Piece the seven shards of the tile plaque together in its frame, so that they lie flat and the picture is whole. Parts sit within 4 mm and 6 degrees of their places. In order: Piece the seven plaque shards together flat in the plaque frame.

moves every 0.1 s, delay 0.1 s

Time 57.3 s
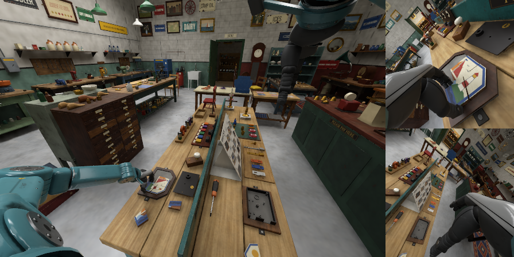C528 R549517332500600500554500584096t515488623i521606624m504606625e572510262 L435657383500600500475500403053t515491624i521424625m505421625e393569311

Lt501488500i500507499m499503500e502491506
Lt500496500i500503500m500501500
L500500500t500501500i500499500m500499500
Lt500501500i500499500
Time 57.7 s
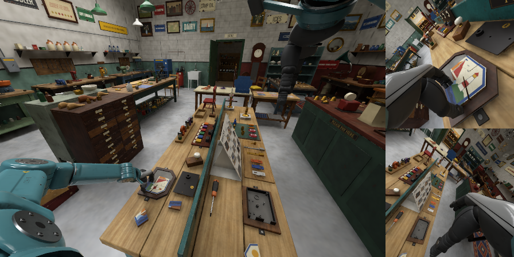C528 R549518332500600500554500584096t515488623i521606624m504606625e572510262 L435658383500600500475500403054t515491624i521424625m504421625e394566313

Lt500502500i500498500m500498500
L500497500t500502500i500498500m500497500
L501493499t500505500i500494500m500494500
L507486496t500509500i500487500m500489500
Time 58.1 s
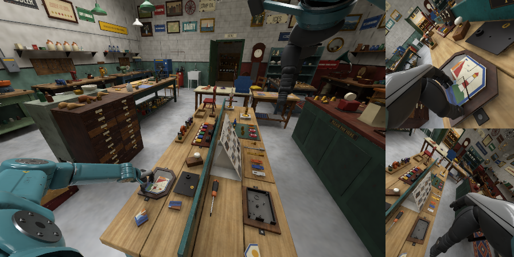C528 R549518332500600500554500584096t515488623i521606624m504606625e572510262 L435657383500600500475500403059t515494624i521421626m504418625e393566313

L514479492t500513500i500482500m500485500
L527475485t500508500
L540474478t500503500
L551474472500501500500
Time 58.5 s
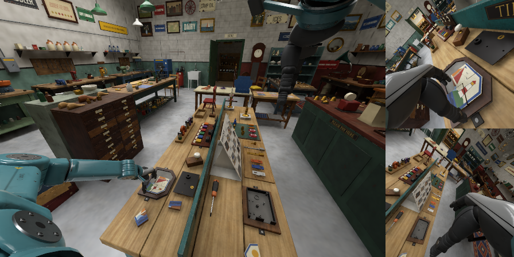C528 R549518332500600500554500584096t515488623i521606624m504606625e572510262 L443648379500600500475500403088t515506624i522403626m504403625e392562313

L557474468500502500500
L559474466500502500500
L559475465500502500500e519521511
L559477464
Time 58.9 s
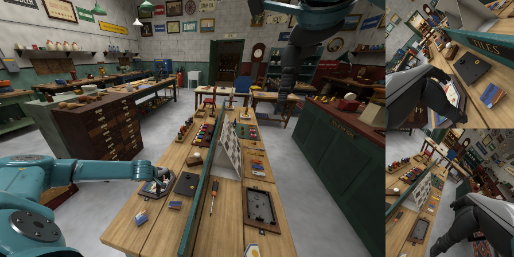C528 R549518332500600500554500584096t515488623i521606624m504606625e572510262 L464638367500600500473500404088t515505624i522402626m504402625e395565314

L559481464
L558489464499499500500
L557496463500497500500
L557499462500495500500e562537509
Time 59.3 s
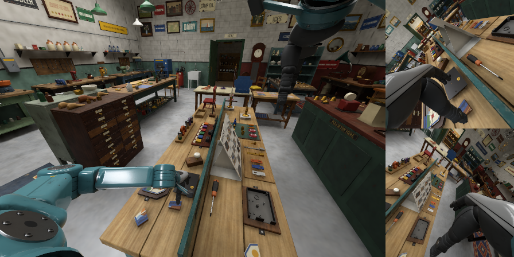C528 R549518332500600500554500584096t515488623i521606624m504606625e572510262 L489630352500600500473500404088t515505624i522402626m504402625e409579320

L557500461500492500500e569531506
L557501461500489500500e575529498
L555502461500486500500e578527489
L547506464500485500500e569522483
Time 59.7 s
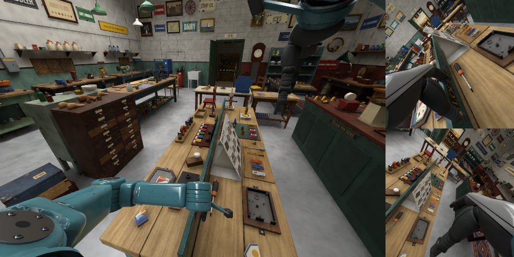C528 R549518332500600500554500584096t515488623i521606624m504606625e572510262 L516631334500600500487500401088t515505624i522402626m504402625e445597320

L540511469499485500500e559498497
L535514472499486500500e555473513
L536518473500482500500e562464511
L540525468500475500500e570474490
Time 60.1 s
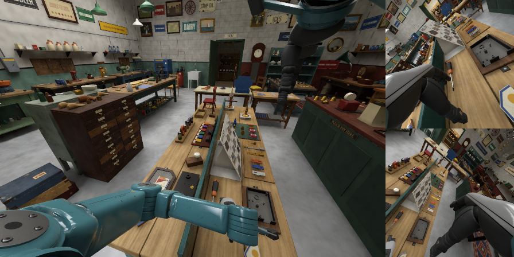C528 R549517332500600500554500584096t515488623i521606624m504606625e572510262 L533635321500600500509500400088t515505624i522402626m504402625e471590321

L539528468500474500500e562492470
L531528473500478499500e545505462
L519524482499484499500
L509516491499491499500
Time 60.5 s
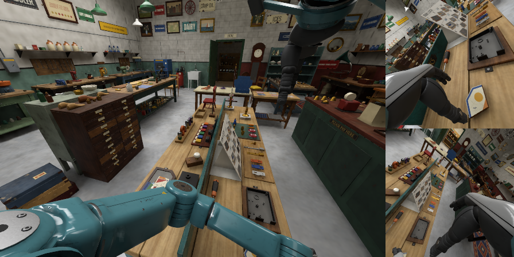C528 R549518332500600500554500584096t515488623i521606624m504606625e572510263 L547647309500600500541501409088t515505624i522402626m504402625e491590308

L504508497
L501503499500499500500
L500501500
hold
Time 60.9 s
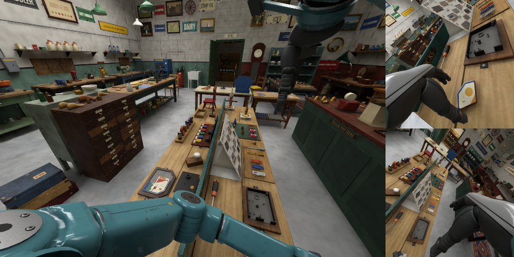C528 R549518332500600500554500584096t515488623i521606624m504606625e572510262 L549650308500600500546500411088t515505624i522402626m504402625e493590306

hold
L501502501t500497500i500503500m500503500
L503506503t500495500i500504500m500505500
L505511504i500504500m500505500
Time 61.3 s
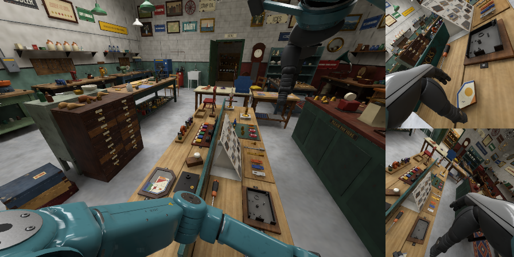C528 R549518332500600500554500584096t515488623i521606624m504606625e572510262 L549651308500600500546500411085t515503625i521404626m504404625e493590306

L505516504t500496500i500504500m500505500
L505519503t500496500i500504500m500505500
L503519502t500496500i500504500m500505500
L502513501t500496500i500504500m500505500
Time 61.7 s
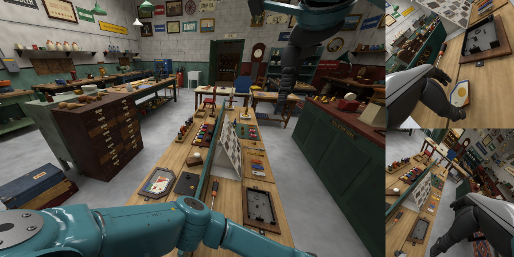C528 R549518332500600500554500584096t515488623i521606624m504606625e572510262 L551658310499600500547500411073t515498624i521409626m504410625e495591303

L501508501t500496500i500504500m500505500
Lt500496500i500504500m500505500
Lt500496500i500504500m500505500
Lt500496500i500504500m500505500
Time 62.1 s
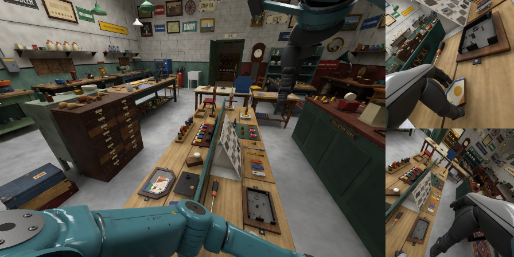C528 R549518332500600500554500584096t515488623i521606624m504606625e572510262 L552660310500600500546500411062t515493624i521414626m504417625e495592300

Lt500496500i500504500m500505500
Lt500496500i500504500m500505500
Lt500496500i500505500m500505500
Lt500496500i500505500m500505500
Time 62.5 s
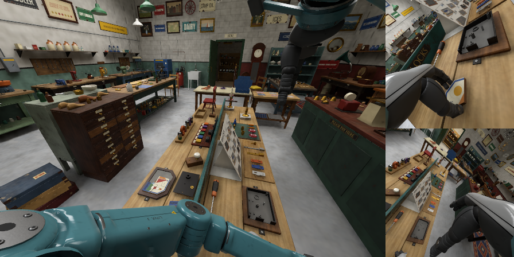C528 R549518332500600500554500584096t515488623i521606624m504606625e572510262 L552660310500600500546500411053t515489624i521419626m504423625e495592301

Lt500496500i500505500m500505500
Lt500501500i500500499m500505500
Lt500499500i500501500m499500500
Lt500493499i500504499m500501499
Lt501487499i500507500m500502499
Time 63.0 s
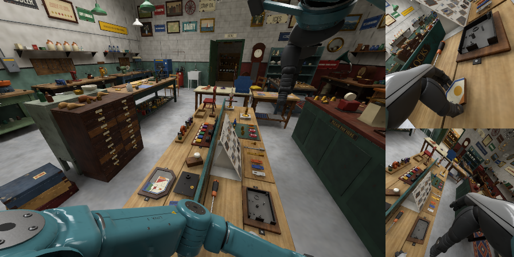C528 R549518332500600500554500584096t515488623i521606624m504606625e572510262 L552660310500600500546500411050t515489625i521421625m504427626e495592301

Lt501485499i499509499m500504499
hold
Lt501486499i499510499m500506499
Lt501486498
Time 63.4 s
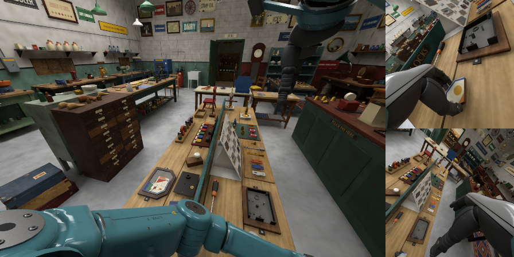C528 R549518332500600500554500584096t515488623i521606624m504606625e572510262 L552660310500600500546500411047t515486625i521422625m504426625e495592301

hold
hold
L500497500
L499492501500501500500
L496483505500504500500
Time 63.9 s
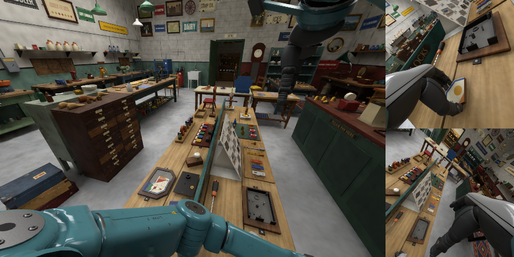C528 R549518332500600500554500584096t515488623i521606624m504606625e572510262 L552660310500600500546500411047t515487624i521422626m504427625e495592301

L492476510500507500500
L485471520500513500500e476488537
L477470529500519500500e464483546
L468470538500525500500e450478552
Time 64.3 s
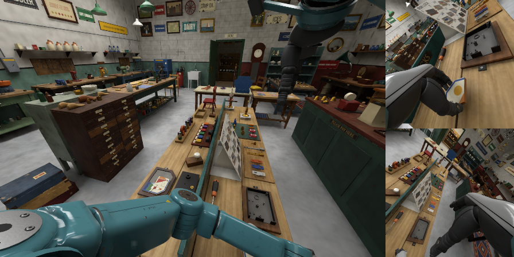C528 R549518332500600500554500584096t515488623i521606624m504606625e572510262 L547649316500600500533500406047t515487624i521422626m504427625e485587316

L462471544500529500500e438472551
L457471547500531501500e429466545
L456470547499531501500t500486498i500510498e423462535
L454470546499531501500e418461523
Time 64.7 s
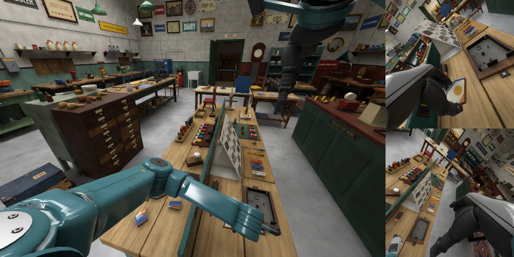C528 R549518332500600500554500584096t515488623i521606624m504606625e572510262 L531637334500600500491500400047t515487624i521422626m504427625e456574334

L452470546500530500500e417461511
L450472546500529500500e419462499
L450477546500529500500e426466489
L449488545500529500500
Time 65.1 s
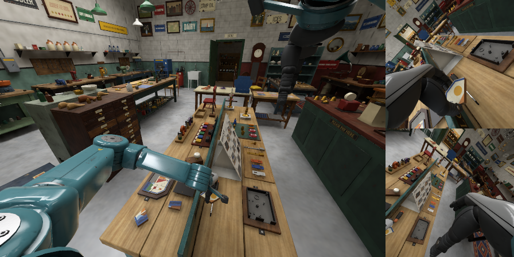C528 R549518332500600500554500584096t515488623i521606624m504606625e572510262 L513626351500600500454500411047t514487624i521423625m504427625e430562336

L450501542500528500500
L456515537500525500500
L463526531500521500500e487496493
L468533526500518500500e497500498
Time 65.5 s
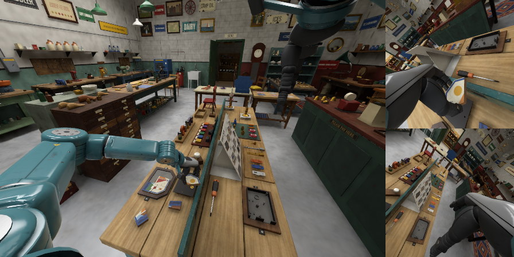C528 R549517332500600500554500584096t515488623i521606624m504606625e572510262 L491627370500600499421499438047t514487624i521423625m504427625e409554329

L473537522501515500500e505507502
L479537517501512500500
L487528510501508500500
L494517505
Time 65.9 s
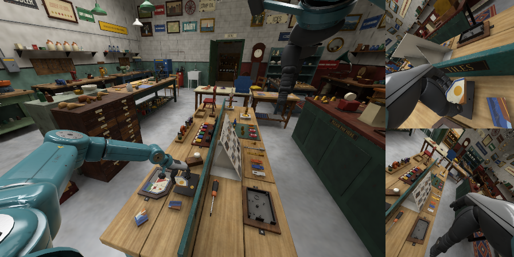C528 R549518332500600500554500584096t515488623i521606624m504606625e572510262 L481641378500600500412500453047t514487624i521423625m504427625e410557329

L498508501500502500500
hold
hold
hold
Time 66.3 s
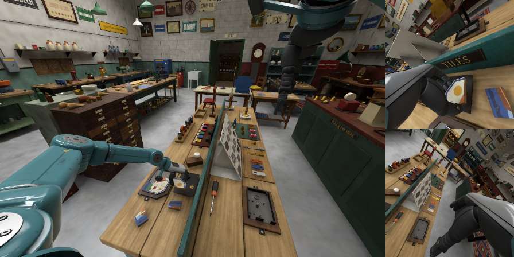C528 R549518332500600500554500584096t515488623i521606624m504606625e572510262 L479645379500600500410500457047t514487624i521423625m504427625e412560329

B500502499
B498509496
B496520490
B493533483
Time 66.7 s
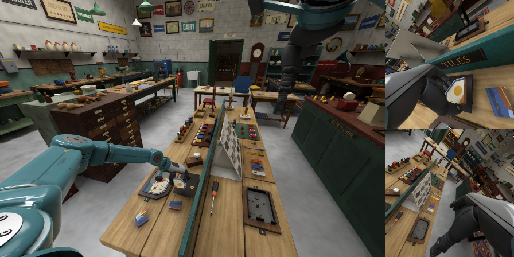C528 R549518332500600500554500584096t515488623i521606624m504606625e571510263 L479645379500600500410500457047t514487624i521423625m504427625e411560330

B491545478
B490554474
B489559471
B489561469
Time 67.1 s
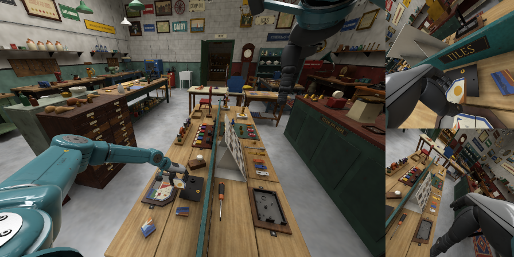C528 R549517332500600500554500584096t515488623i521606624m504606625e574510262 L479645379500600500410500457047t514487624i521423625m504427625e414560327

B489561469
B490557471
B490551475
B492542479
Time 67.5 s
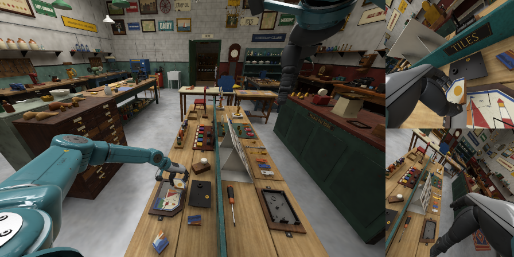C528 R549518332500600500554500584096t515488623i521606624m504606625e572510262 L479646379500600500410500457047t514487624i521423625m504427625e412560329

B494531485
B497518491
hold
hold
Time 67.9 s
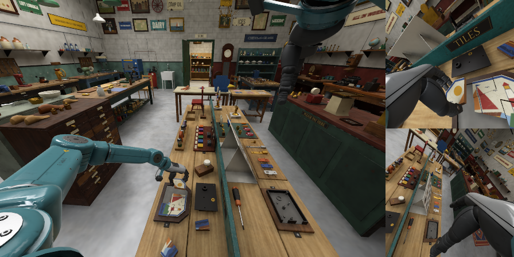C528 R549518332500600500554500584096t515488623i521606624m504606625e572510262 L480646379500600500410500457047t514487624i521423625m504427625e412560329

hold
hold
hold
hold
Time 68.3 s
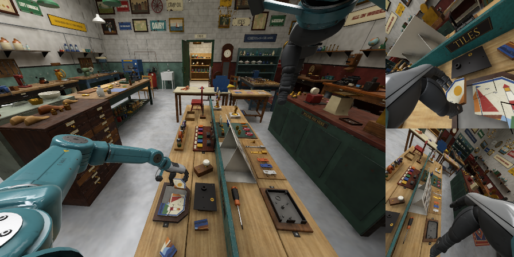C528 R549517332500600500554500584096t515488623i521606624m504606625e572510262 L479645379500600500410500457047t514487624i521423625m504427625e412560329

hold
L501506500
L500514500
L500518499
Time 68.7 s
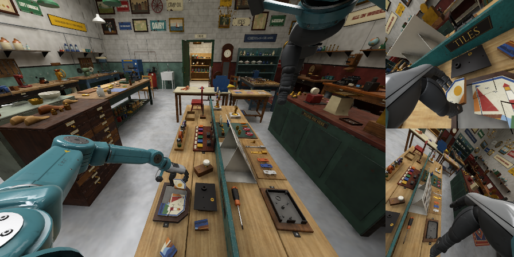C528 R549518332500600500554500584096t515488623i521606624m504606625e572510262 L479647379500600500410500457047t514487624i521423625m504427625e412560330

L501516500
L501509500
hold
hold
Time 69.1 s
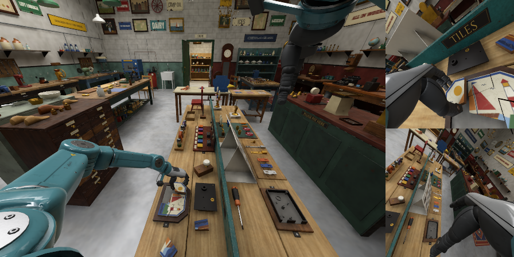C528 R549518332500600500554500584096t515488623i521606624m504606625e572510262 L480653379500600500410500457047t514487624i521423625m504427625e414564330

hold
hold
L500500500
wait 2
L500500500501500499500
L500501500502499496500
L500502500502498495500
L500504500
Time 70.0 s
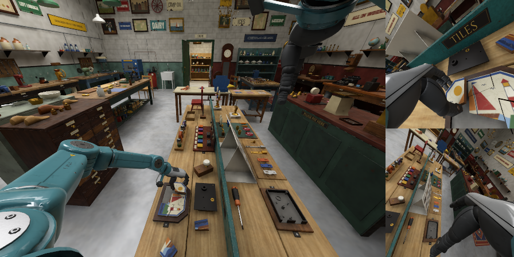C528 R549518332500600500554500584096t515488623i521606624m504606625e572510262 L480653379503600502410504456047t514487624i521423625m504427625e413565329

L500505500
L501505501
L500506500
L500506500
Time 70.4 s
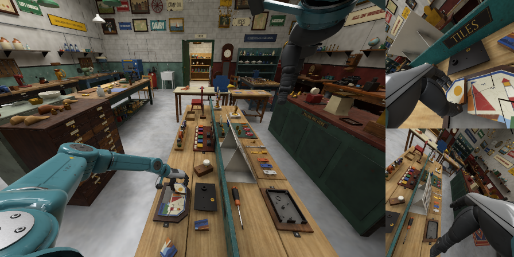C528 R549518332500600500554500584096t515488623i521606624m504606625e572510262 L480655379505600502411505456047t514487624i521423625m504427625e414567328

L500505500
L501505500500501500500
L502504499
hold
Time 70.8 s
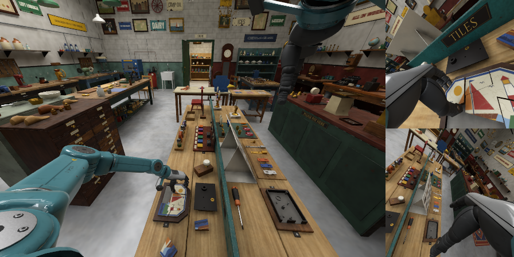C528 R549518332500600500554500584096t515488623i521606624m504606625e572510262 L480657379505600502410505456047t514487624i521423625m504427625e414568328

L500501500
hold
L500500500
Lt501487499i500507499m500504499
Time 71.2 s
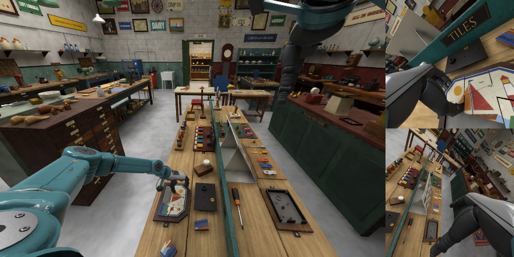C528 R549518332500600500554500584096t515488623i521606624m504606625e572510262 L480658379505600502410505456047t514487624i521423625m504427625e415569328

Lt500495500i500503500m500502500
Lt500501500i500499500m500499500
Lt500501500i500499500
Lt500501500i500498500m500498500
L500496500500500501500t500502500i500498500m500498500
L500490500499500502500t500504500i500496500m500495500
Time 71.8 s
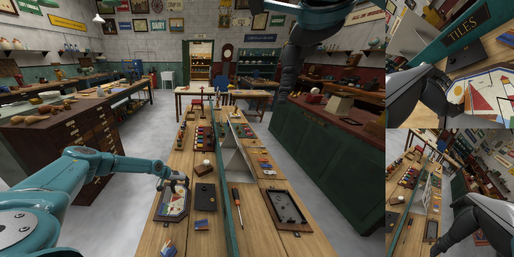C528 R549518332500600500554500584096t515488623i521606624m504606625e572510262 L480658379505600502410505456051t514489624i521421625m504426626e415569328

L501486501498500503500i500497500
L501486500498500503500t501500500m500493500
L500491500t501498500
L500497500500500501500
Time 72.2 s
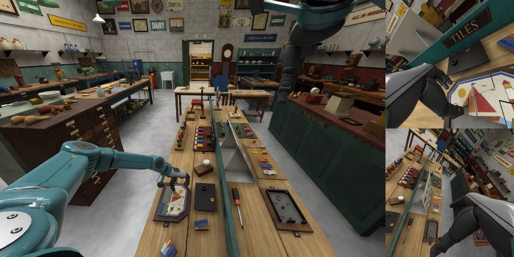C528 R549518332500600500554500584096t515488623i521606624m504606625e572510262 L480652379501600500410501456058t515492624i521418625m504419626e414564330

Lt500498500
L500500500
Lt500499500
hold
hold
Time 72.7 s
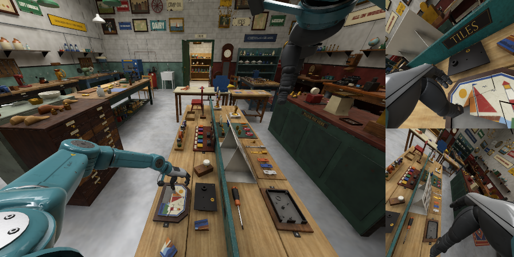C528 R549518332500600500554500584096t515488623i521606624m504606625e572510262 L480652379500600500410501456057t515490624i521418625m504417626e414564330

L500499499500502501500t500504500i500495500m500496500
L500499496500505501500t500510500i500489500m500490500
L500498490500512500500t500512500i500487500m500488500
L499497483500520500500
L498496476500528500500t500505500e495502497
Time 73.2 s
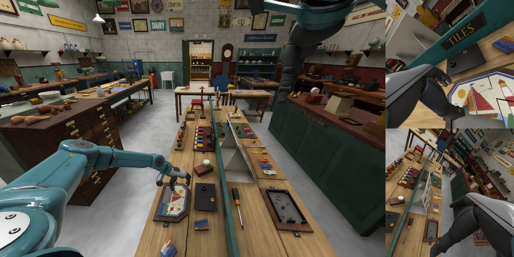C528 R549518332500600500554500584096t515488623i521606624m504606625e572510262 L480652377500600500407500464074t515497625i521408626m504409626e414564329

L499496471499533500500
L499496470499535500500
L499497469500535500500
L498498469500536500500
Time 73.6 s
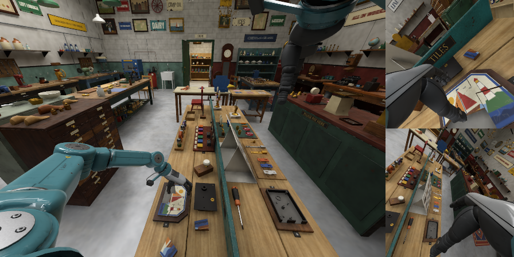C528 R549517332500600500554500584096t515488623i521606624m504606625e572510262 L480650364500600500401500514083t515503625i521404625m504405626e412566328

L498500469500536500500
L499500470500536500500e510501505
L499500470499535500500e512500506
L498500470499535501500
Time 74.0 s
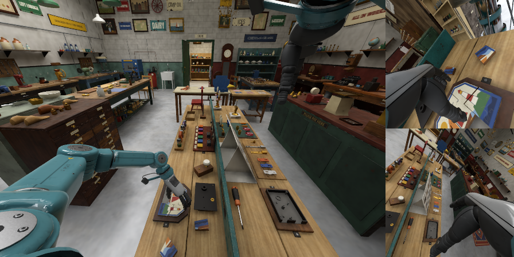C528 R549517332500600500554500584096t515488623i521606624m504606625e572510262 L479649351500600501421500562083t515503625i521404625m504405626e415567330

L498501469500536501500
L499500469500536500500
L499500469500535500500
L498500470500535500500
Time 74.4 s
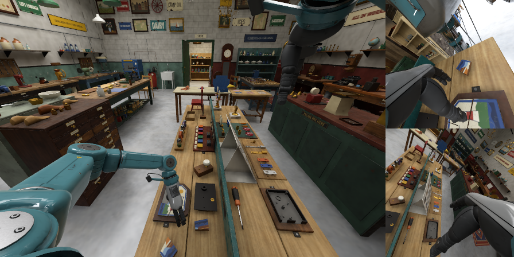C528 R549518332500600500554500584096t515488623i521606624m504606625e572510262 L478650339500600500457500590083t515503625i521404625m504405626e419568331

L498500469499535501500e515500506
L499500469499535501500
L499500470500535500500
L499500470500535500500
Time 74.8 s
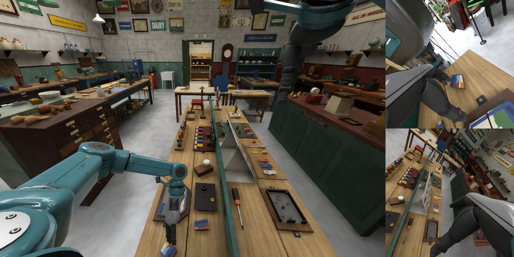C528 R549517332500600500554500584096t515488623i521606624m504606625e572510262 L478649325500600500513500599083t515503625i521404625m504405626e426569333

L498500470500534500500
L499500474500530500500
L499500479500524501500e516502503
L500500486500515501500e512500502
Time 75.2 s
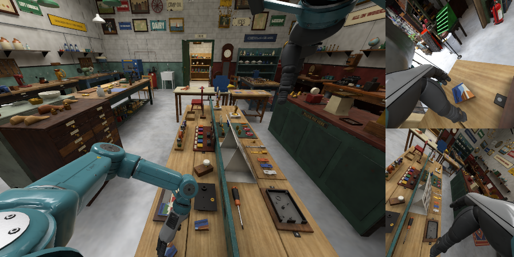C528 R549517332500600500554500584096t515488623i521606624m504606625e572510262 L477649313501600500557499582083t515503625i521404625m504405626e433570334

L500500493499508500500
hold
hold
L500500500
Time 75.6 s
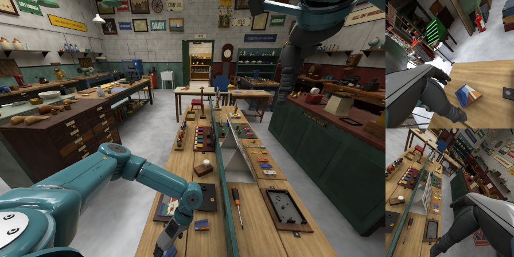C528 R549518332500600500554500584096t515488623i521606624m504606625e572510262 L477650311500600500565500576083t515503625i521404625m504405626e434571335

hold
hold
L498502501t500496500i500505500m500505500
L496505502
L493511503i500505500
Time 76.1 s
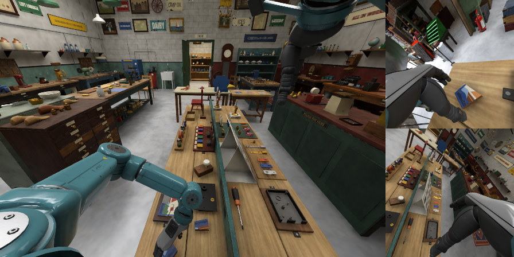C528 R549518332500600500554500584096t515488623i521606624m504606625e572510262 L476651311500600500565500576077t515500625i521408625m504408626e434571334

L492517504t500496500i500505500m500505500
L493519504501500500500i500505500m500505500
L495518503t500496500i500505500m500505500
L497514501t500496500i500505500m500505500
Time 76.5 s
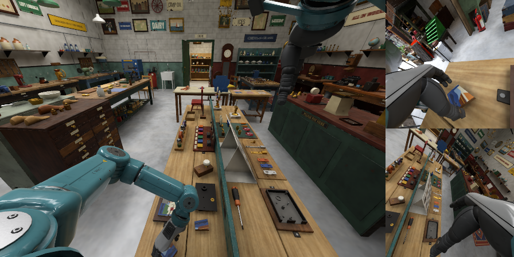C528 R549518332500600500554500584096t515488623i521606624m504606625e572510262 L474657312500600500565500576069t515496625i521413625m504413626e433573333

L499508500i500505500m500505500
L500503500t500496500i500505500m500505500
L500501500i500505500m500505500
Lt500496500i500505500m500505500
